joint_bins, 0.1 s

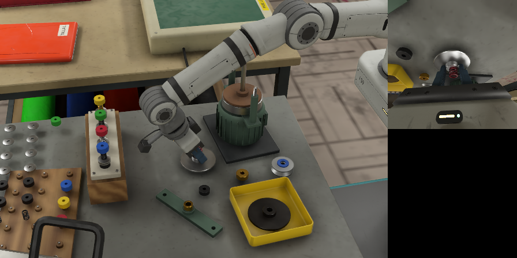R joints -12 73 43 -3 92 -6, 688 122 35, -45 -16 -88, 33 -94 0, 32. Torso joints 488. Base. Camera 920 1184 1020, -16 -75 -64, -98 21 0

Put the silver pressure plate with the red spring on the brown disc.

128 122 132 129 129 129 1 128 128 128 128
